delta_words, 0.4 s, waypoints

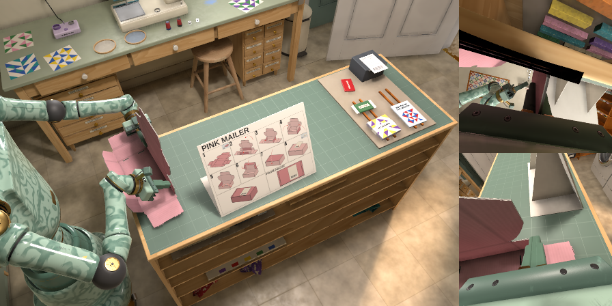R -276 1117 674, 64 67 39, 52 -1 -85, 0. L -392 1175 911, 49 24 -84, 86 6 51, 3. Base. Camera 1220, -3 81 59, 100 4 0

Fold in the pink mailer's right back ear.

R right 0 tipaway 0 open 1 L down 7 tipaway 0 close 2 B500500500
